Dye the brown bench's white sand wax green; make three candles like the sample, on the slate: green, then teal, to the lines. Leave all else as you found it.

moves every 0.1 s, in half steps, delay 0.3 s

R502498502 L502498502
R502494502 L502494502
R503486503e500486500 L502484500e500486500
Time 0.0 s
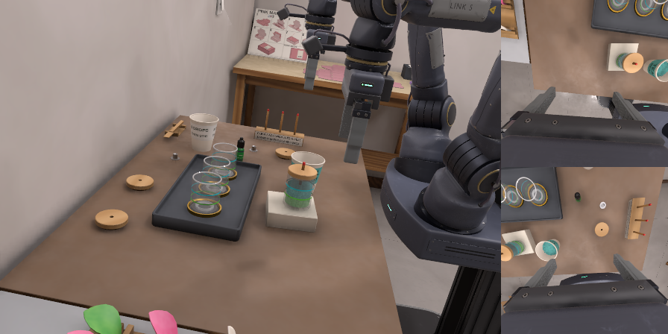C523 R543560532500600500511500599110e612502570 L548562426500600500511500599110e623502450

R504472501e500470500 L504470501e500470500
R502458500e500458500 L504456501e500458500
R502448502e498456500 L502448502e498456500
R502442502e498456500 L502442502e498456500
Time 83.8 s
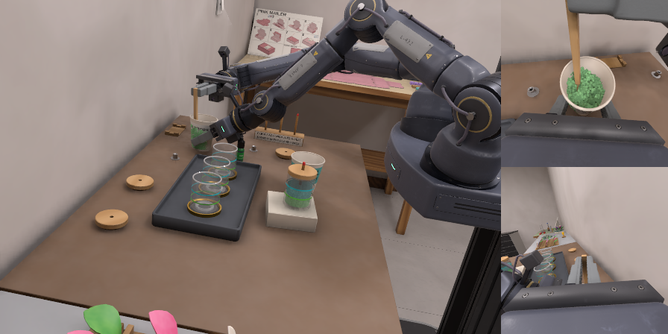C523 R473577546455504411411506545009e572552617 L478611549426559532540500592052e571516524

hold
hold
R504490499502500502500
R508480500 L503498497500500500540
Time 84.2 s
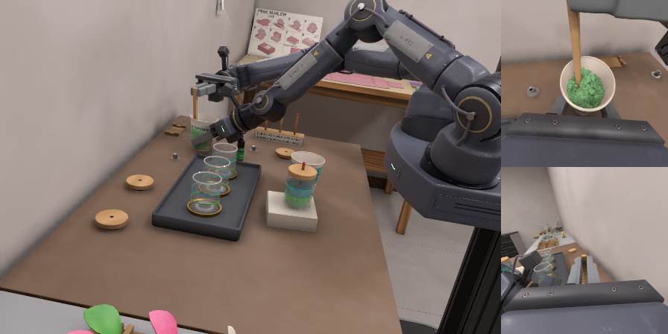C523 R473577546455504411411506545009e572552617 L478611549426559532540500592052e571516524

R512464501501500504500 L503498497500500502540
R516450500499500506500 L500498498500500502540
R520438501499500506500 L500498498500500500540
R520434502499500504500 L500498498500500500540
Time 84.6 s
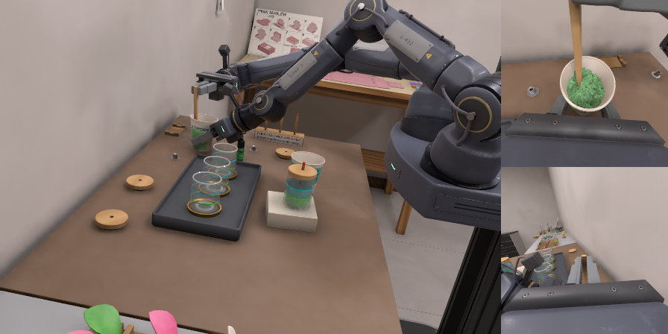C523 R474575547455504411411505545009e574550619 L478611549426559532540500592052e571516524

R518428502499500504500 L502498498500500500538
R518430500499500506500
R515446499
R510464500
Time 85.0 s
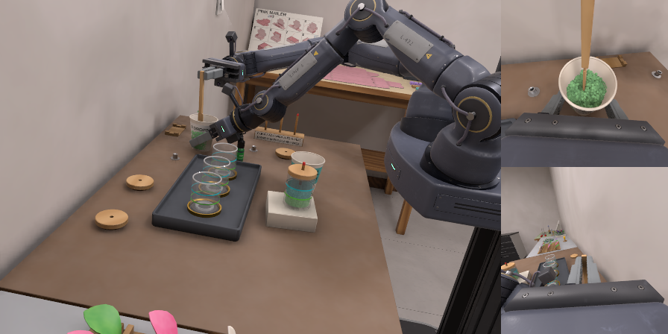C523 R477562547455501411411502545009e577542623 L478611549426559532540501592083e571516524

R507482497
hold
hold
hold
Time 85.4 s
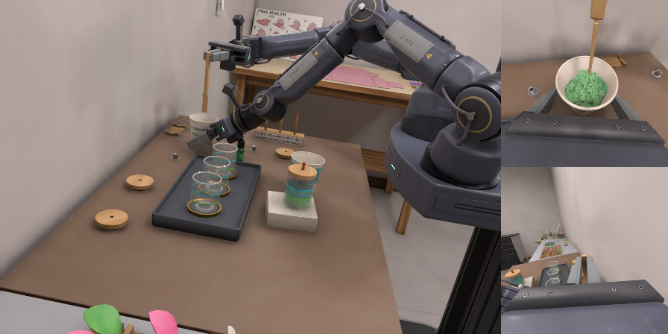C523 R480552548454500411411500546009e580538625 L478611549426559532540501592100e571516524

hold
hold
L510492494
L519484490
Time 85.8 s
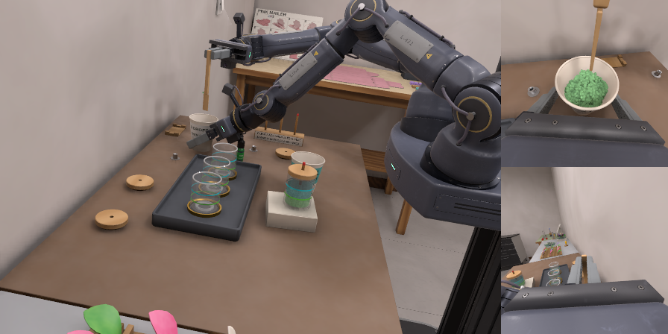C523 R480552548455500411411500545009e580538625 L478611549426559532540501592100e571516524

L532466485
L544448479
L552424477
R500496498 L552408477
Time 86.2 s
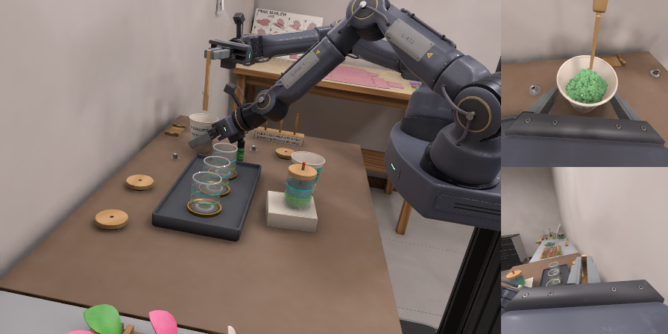C523 R480552548455500411411500545009e580538625 L480610548426559532540501592100e572514524

R497494505501504488500 L547396476
R493492513500510471500 L540392468498498498500
R486494524500518447500 L541408448498494491500
R478500534498526426500 L546428422497492485500
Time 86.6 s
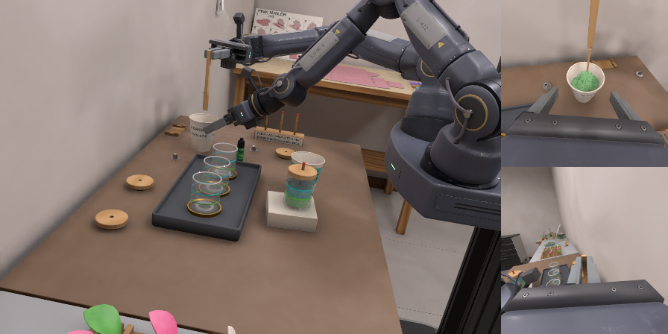C523 R480552548454500411411501546009e580536625 L491593544426559532540500592100e584493518

R474506543497536415500 L557450396496490481500
R473512547495544413500 L564462381495488476500
R474518550492552416500 L567470376493486476500
R476524550491558422500 L568470374493486476500
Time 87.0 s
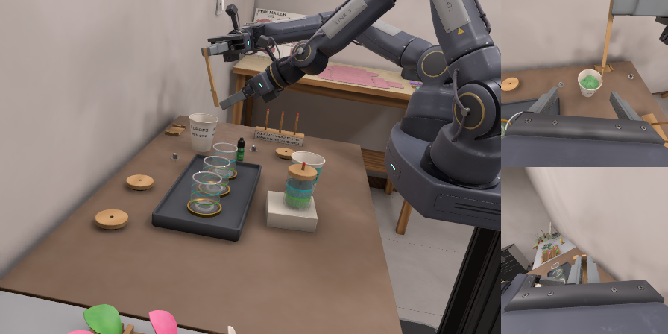C523 R477552553447517417422531555009e581523623 L498576534428563529537499593100e590479506

R476530552490564426500 L567470376493486476500
R476534552489570430500 L568470374493484478500
R477542554488576434500 L567470376491484477500
R479550555491580442500 L562472389492486480500e558490396
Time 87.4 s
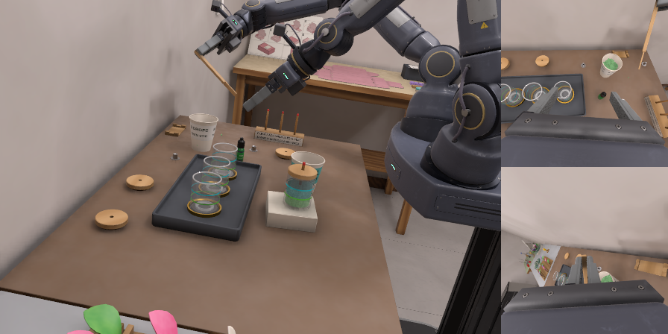C523 R470556565440551438485569571009e579500606 L514568506439577519527498596100e601464475

R479562555491586449500 L548478415493490484500e544498414
R480574553494590455500 L532486442496492489500
R481594555494590462500 L515492469
R485610550496584470500
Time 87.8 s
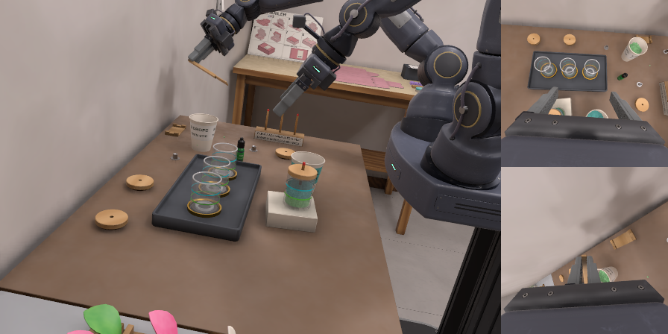C523 R465566576442574466553566554009e572496588 L527563482450586510517499599100e613461454

R489618541499568479500
R493612529499552485500 L502498500498500500500
R500588518500532492500
R502566511501516496500
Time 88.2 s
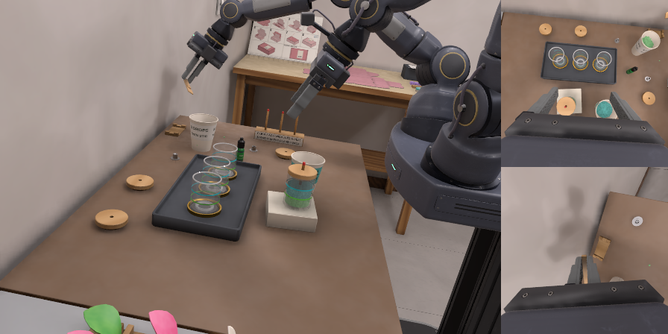C523 R461582586450586493586550512009e563505575 L529562476452588508515499599100e615461450

R503546505500506500500
R502538502500504500500
R502540500
R502540500
